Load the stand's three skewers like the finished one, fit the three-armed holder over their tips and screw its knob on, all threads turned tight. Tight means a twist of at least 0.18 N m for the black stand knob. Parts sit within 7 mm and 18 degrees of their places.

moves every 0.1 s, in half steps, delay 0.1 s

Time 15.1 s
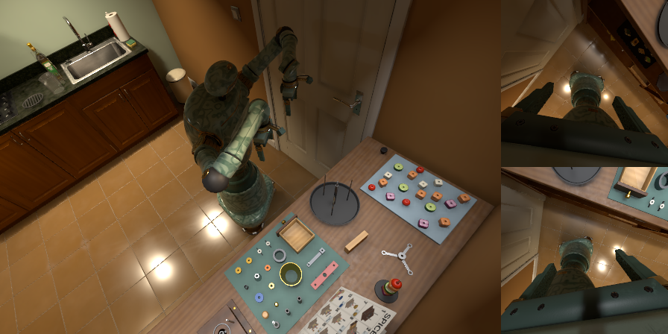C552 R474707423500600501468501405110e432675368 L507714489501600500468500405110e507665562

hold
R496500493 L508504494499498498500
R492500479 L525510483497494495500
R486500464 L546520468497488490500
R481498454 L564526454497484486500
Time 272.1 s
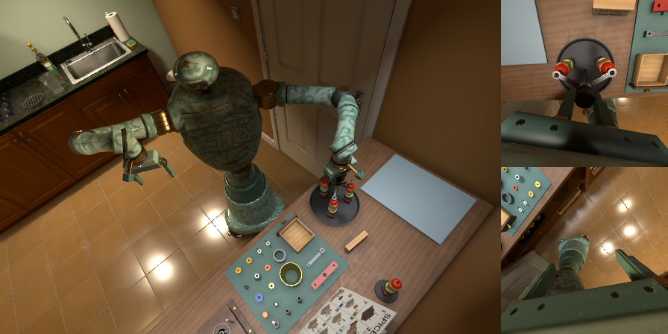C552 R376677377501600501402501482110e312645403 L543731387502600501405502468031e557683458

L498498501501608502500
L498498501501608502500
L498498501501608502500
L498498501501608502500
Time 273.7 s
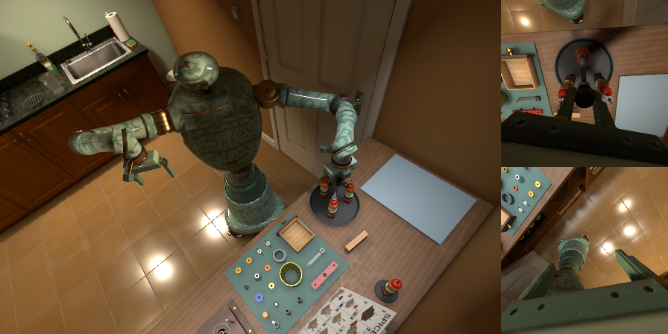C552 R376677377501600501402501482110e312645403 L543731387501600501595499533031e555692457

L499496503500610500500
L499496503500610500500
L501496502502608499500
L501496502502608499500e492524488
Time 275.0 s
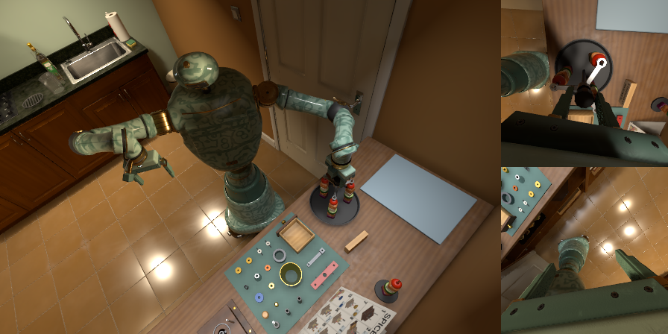C552 R376677377501600501402501482110e312645403 L543731387502600500550500413041e553700455

L500500500500492500500
L498500501500456500500
L498500501500416500500
L500498500498396501500
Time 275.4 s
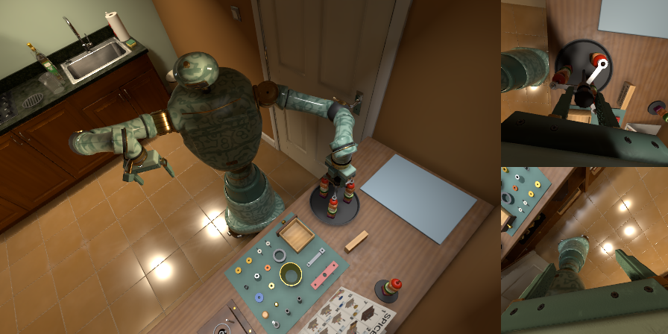C552 R376678377501600501402501482110e312645403 L543731387501600501555500416041e553699455

L500498500498392501500
L501498502499392498500
L499500503499394498500
L498500501497394499500
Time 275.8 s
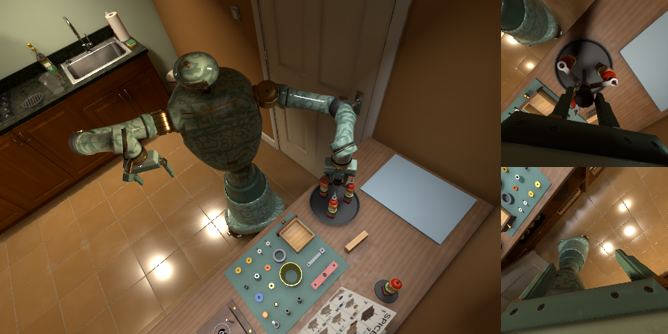C552 R376677377501600501402501482110e312645403 L543731387502600501599499484041e555694456

L498500501498394501500
L500498500498392501500
L501498502500392500500
L500498500499390498500
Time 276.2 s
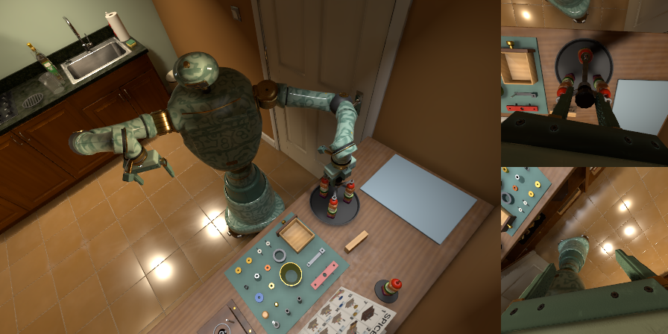C552 R376677377501600501402501482110e312645403 L543731387501600501582498557041e556690457

L498500501499392498500
L498500501497392499500
L501500502498392501500
L501498502498394501500
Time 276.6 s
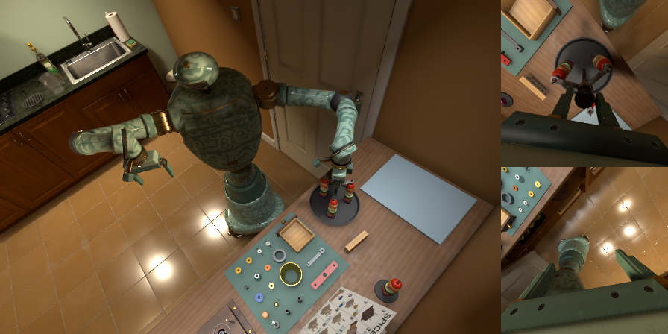C552 R376677377501600501402501482110e312645403 L543731387502600501517499599041e556687457

L498498501500392500500
L498498501500392500500
L500500500500394500500
L501500502499392498500
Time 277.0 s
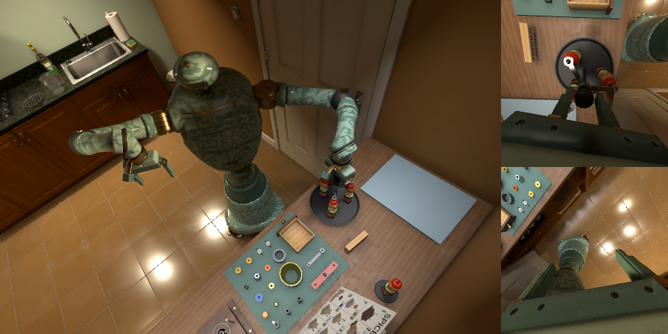C552 R376677377501600501402501482110e312645403 L543731387501600501443500582041e556685457

L498498501499392498500
L498498501498394501500
L500500500498400501500
L500500500500434500500
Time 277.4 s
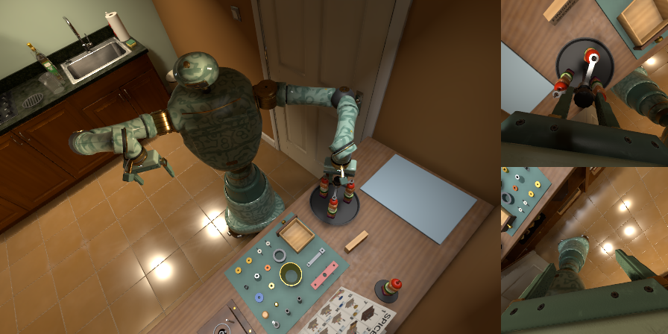C552 R376677377501600501402501482110e312645403 L543731387502600501402501519041e557684458

hold
hold
L501498502500500500460
hold
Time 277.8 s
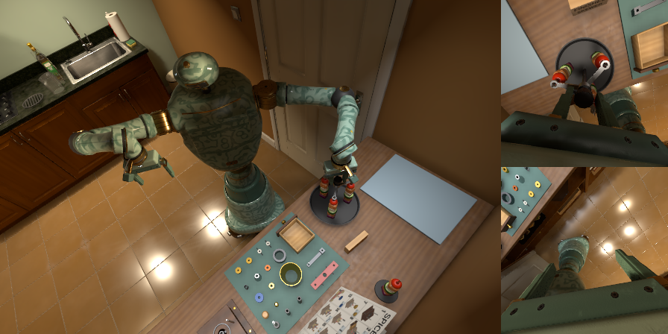C552 R376677377501600501402501482110e312645403 L543731387501600501401502490041e557683458

hold
hold
L498498501500508500500
L498498501500548500500
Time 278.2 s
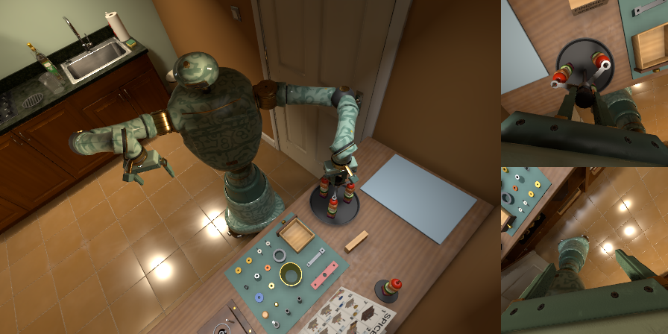C552 R376677377501600501402501482110e312645403 L543731387502600501401502490030e557683458

L498498501501590502500
L498498501501610502500
L498498501501614502500
L498498501501616502500
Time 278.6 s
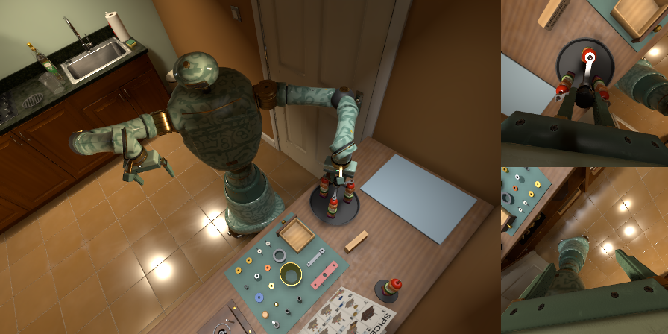C552 R376677377501600501402501482110e312645403 L543731387502600501413501550030e557684458

L498498501503616501500
L498498501503616501500
L498498501503616501500
L498498501503616501500
